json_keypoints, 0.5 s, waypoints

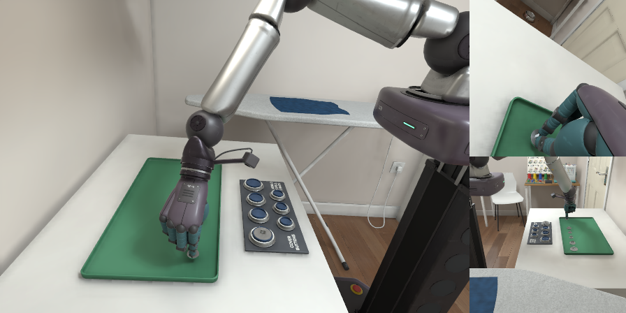R 551 189 36, 0 0 -100, 16 99 0, 0, tips 15 37 125, 17 51 125, 6 44 66, -9 40 59, -21 40 53. Camera 492 576 433, -2 -90 -44, -100 -2 8
{"arm": {"points": [550.5, 189.7, 156.3, 549.1, 179.5, 36.3, 552.3, 199.2, 36.3], "thumb": [15.0, 36.8, 125.1], "index": [16.7, 50.8, 125.3], "middle": [6.3, 43.8, 66.2], "ring": [-9.5, 40.1, 58.8], "little": [-21.2, 40.2, 53.1]}}

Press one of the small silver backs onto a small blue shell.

{"arm": {"points": [455.3, 132.2, 198.5, 452.0, 122.9, 78.5, 458.3, 141.9, 78.6], "thumb": [16.7, 47.9, 121.9], "index": [17.7, 47.8, 123.3], "middle": [6.3, 44.3, 63.0], "ring": [-10.4, 41.8, 56.5], "little": [-21.3, 41.6, 51.1]}}
